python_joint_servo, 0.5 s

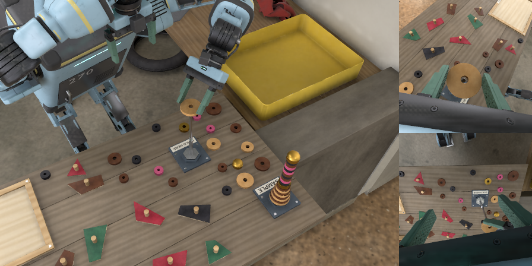R joints 161 8 -79 85 -50 107 -93, 365 16 374, 0 0 -100, 0 100 0, 110. L joints -33 138 79 100 130 -54 151, 532 68 250, 12 -69 -72, -99 -17 0, 58. Torso joints 355. Base. Camera 1081 -412 1033, -46 43 -78, 67 74 1
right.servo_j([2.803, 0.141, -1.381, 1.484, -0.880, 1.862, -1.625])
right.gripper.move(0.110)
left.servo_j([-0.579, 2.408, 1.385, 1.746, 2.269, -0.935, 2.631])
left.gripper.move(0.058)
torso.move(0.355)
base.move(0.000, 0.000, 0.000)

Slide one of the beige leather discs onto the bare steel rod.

right.servo_j([2.803, 0.140, -1.382, 1.483, -0.880, 1.862, -1.625])
left.servo_j([-0.687, 2.349, 1.360, 1.831, 2.242, -0.764, 2.566])
left.gripper.move(0.049)
